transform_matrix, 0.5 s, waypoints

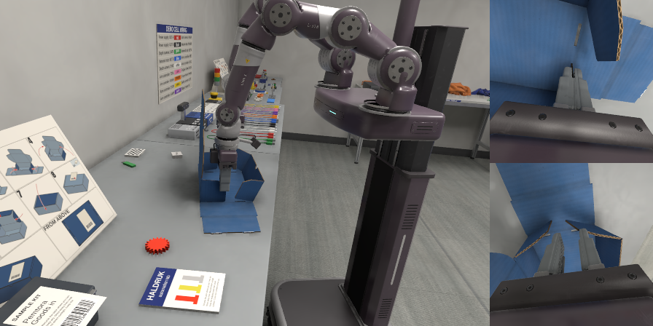R 434 -144 96, 0 0 -100, -100 -2 0, 26. L 467 111 55, 1 0 -100, -5 100 0, 3. Base. Camera 546 1007 478, -14 -92 -36, -99 12 6
right matrix: 0.019 -1.000 -0.003 0.434 -1.000 -0.019 -0.004 -0.144 0.004 0.003 -1.000 0.096; gripper: 0.026
left matrix: -0.999 -0.049 0.012 0.467 -0.049 0.999 0.002 0.111 -0.012 0.001 -1.000 0.055; gripper: 0.003
base: 0.000 0.000 0.000

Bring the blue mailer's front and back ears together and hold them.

right matrix: 0.019 -1.000 -0.002 0.460 -1.000 -0.019 -0.003 -0.146 0.003 0.002 -1.000 0.075
left matrix: -0.999 -0.047 0.003 0.466 -0.047 0.999 0.002 0.111 -0.003 0.002 -1.000 0.050; gripper: 0.004
